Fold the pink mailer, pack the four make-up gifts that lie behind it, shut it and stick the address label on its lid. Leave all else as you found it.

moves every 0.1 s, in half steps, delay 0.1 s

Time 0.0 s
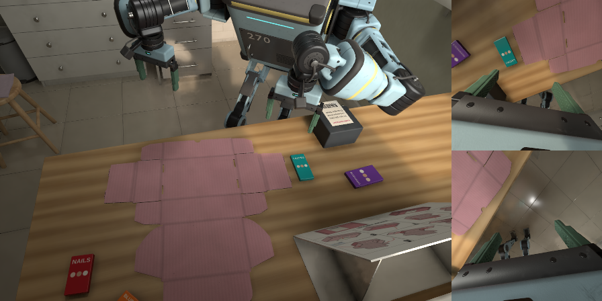C550 R448631427500600500409500542110e417608491 L544631386500600499410500543110e613608396

hold
R500496500 L500496500
R500484500e502488501 L500484500e499484502
R500468500e504472502 L500468500e500468504
R500456500e506460502 L500456500e500458504
R500450500e504454500 L500450500e498456506
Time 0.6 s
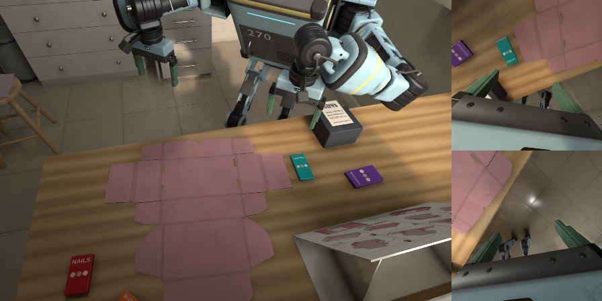C550 R448626427500600500409501542110e418605490 L544625386500600499410500543110e613605396

R500450500e504454502 L500450500e498456504
R500460500499500502500e504462502 L500460500497500501500e500462504
R500462500e503464503 L500464500e500464504
R500464500e503464503 L500464500500500500500e500464504
R500464500e503466503 L500464500e498464504
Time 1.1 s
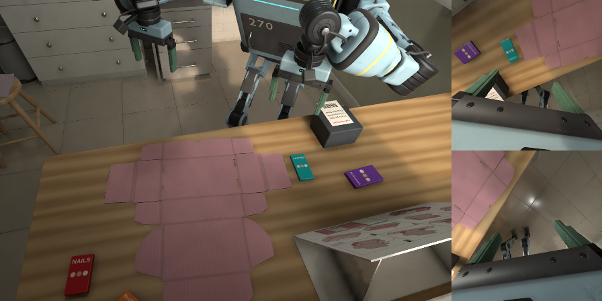C550 R448613427500600499409500542110e419593491 L544613386499600498410500543110e613593397

R500468500e503470503 L500468500e498468504
R500470500e504472502 L500470500e500470504
R500472500e506472502 L500470500e500470506
R500464500e505466504 L500464500e500464506
R500462500e505464504 L500464500e500462506
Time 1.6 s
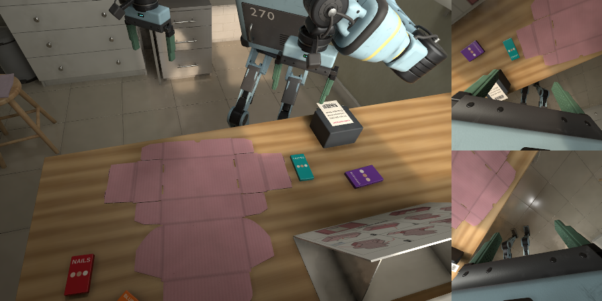C550 R448604427500600499409500542110e420584491 L544604386499600498410500543110e612584398

R500470500e506470502 L499470502e500468506
R500478500501500498500e507474505 L500476500e499472508
R500490500e506480507 Le501480507
R500500500 L500500500503500499500
R500504500 L500506500503500499500
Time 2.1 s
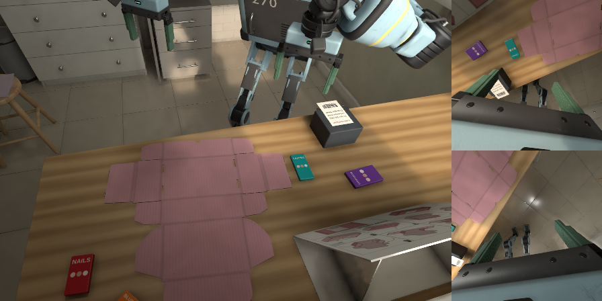C550 R448598427501600500409501542110e421575492 L544598386500600499410500543110e613575400

hold
hold
hold
B501499501
B502496503
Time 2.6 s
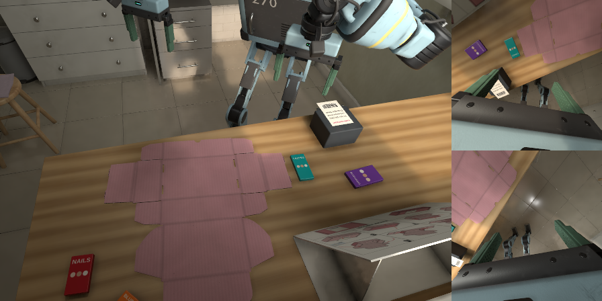C550 R448599427501600500409501542110e421576492 L544598386500600500410500543110e612576400

B505493507
B508489511
B511485515
B513481518
B515478521
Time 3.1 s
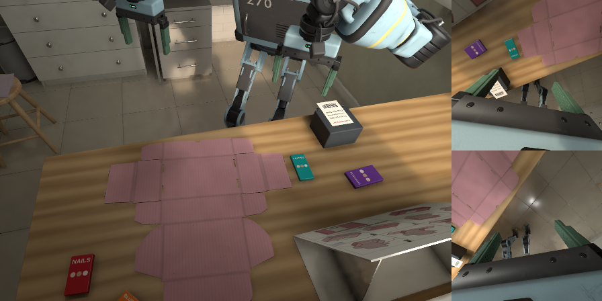C550 R445599421500600500407501538110e417575487 L543598384500600499408500539110e611576401

B517475525
B519473527
B521471530
B523469532
B525466533
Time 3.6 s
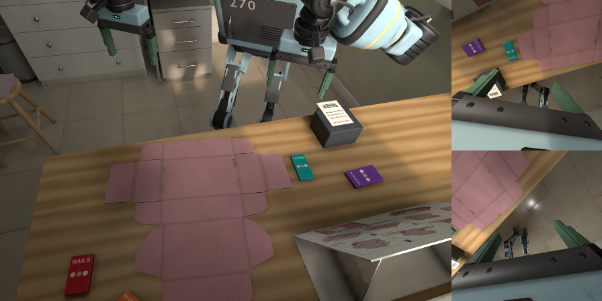C550 R439598407501600500404501528110e404575470 L539598380500600499404500530110e606576404

B526465535
B526464536
B526463537
B526463536
B527464536
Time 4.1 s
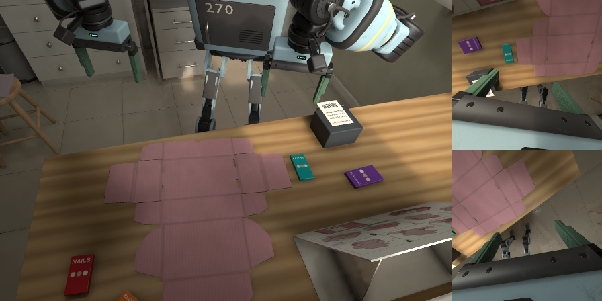C550 R432599386501600500401501515110e389575445 L535598374500600499401500516110e598576406

B527464536
B526465536
B524467534
B523468532
B521470530
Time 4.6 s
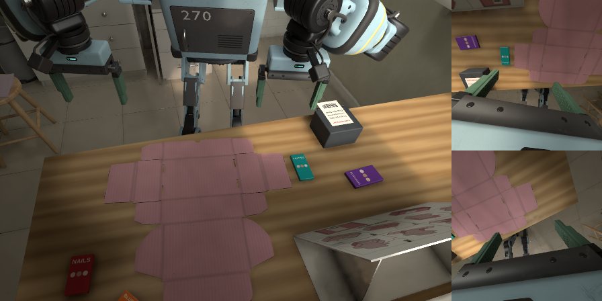C550 R428599365501600500400501501110e378575417 L532598367500600499400500502110e590576408

B520472527
B518475525
B516478522
B513481519
B511484516
